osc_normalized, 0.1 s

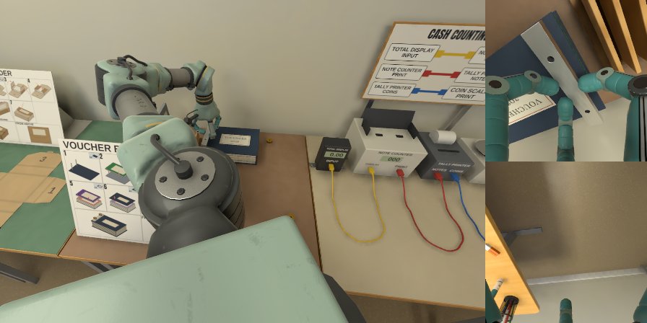R 245 -707 199, 0 0 -100, 90 44 0, 142, tips 0 -101 134, 88 51 134, -88 50 134. L 134 748 83, 0 -1 -100, -90 43 -1, 22, tips 0 23 133, 15 -9 132, -14 -9 132. Base. Head 72 47. Camera 47 75 643, 21 64 -74, 95 -32 0

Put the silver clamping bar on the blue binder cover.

[0.000, 0.000, 0.000, 0.000, 0.000, 0.000, -1.00, 0.000, 0.000, 0.000, 0.000, 0.000, 0.000, 0.000, 0.000, 0.000, 0.006, 0.014, -0.009, -0.037, -0.059, -0.001, 0.90, 0.000, 0.006, 0.005, -0.015, -0.007, -0.005, 0.017, -0.011, -0.005, 0.000, 0.000, 0.000, 0.000, 0.000]
